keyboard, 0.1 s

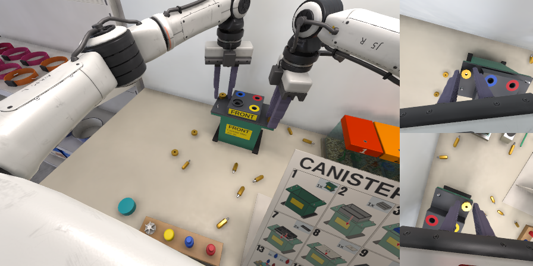R 215 354 368, 0 100 0, -15 0 -99, 34. L 79 354 491, 0 100 0, 100 0 0, 35. Base. Head 23 49. Camera 512, 0 75 66, 100 0 0

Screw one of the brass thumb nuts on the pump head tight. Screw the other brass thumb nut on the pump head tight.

R> q11 L> r1 q11
